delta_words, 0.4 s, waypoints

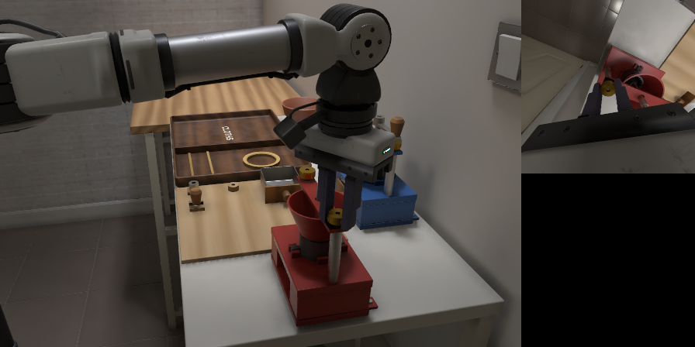R 97 307 507, 0 100 0, -75 0 66, 23. Camera 1328, 0 44 90, 100 1 0

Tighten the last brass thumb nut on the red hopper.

R up 1 cw 1 open 10
